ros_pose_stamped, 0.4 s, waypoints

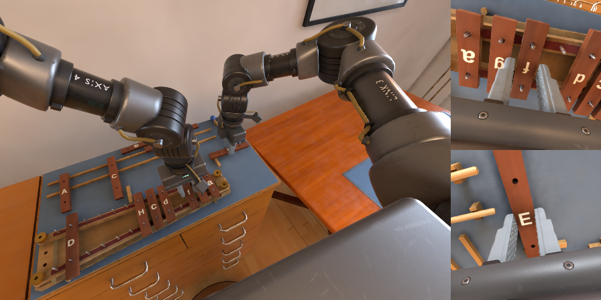R 552 -224 979, 0 7 -100, -100 -7 0, 23. L 422 -40 1017, 0 0 -100, -7 100 0, 28. Base. Camera 122 -30 1521, 60 -25 -76, -39 -92 0
right_pose: {position: {x: 0.5517, y: -0.2242, z: 0.9791}, orientation: {x: -0.731, y: 0.682, z: 0.025, w: 0.024}}
right_gripper: {position: 0.0227}
left_pose: {position: {x: 0.4219, y: -0.0400, z: 1.0166}, orientation: {x: -0.037, y: 0.999, z: 0.001, w: 0.002}}
left_gripper: {position: 0.0277}
base: {forward: 0.0000, left: 0.0000, turn_left: 0.000}

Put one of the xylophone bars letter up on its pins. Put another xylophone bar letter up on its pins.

right_pose: {position: {x: 0.5461, y: -0.2057, z: 1.0297}, orientation: {x: -0.740, y: 0.672, z: 0.026, w: 0.024}}
right_gripper: {position: 0.0000}
left_pose: {position: {x: 0.4232, y: -0.0069, z: 1.0603}, orientation: {x: -0.068, y: 0.998, z: 0.001, w: 0.002}}
